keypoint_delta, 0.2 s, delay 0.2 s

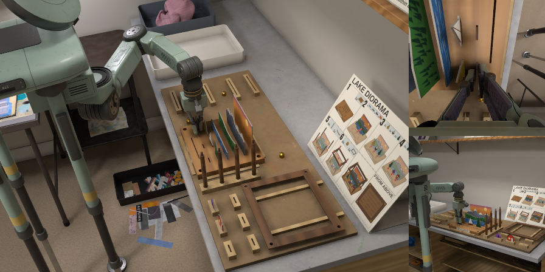R -120 1057 1355, 0 100 0, -97 0 -25, 8. Base. Camera 1126, -6 63 77, 100 9 0

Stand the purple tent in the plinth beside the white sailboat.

R500429499505499502497499500 B500500500
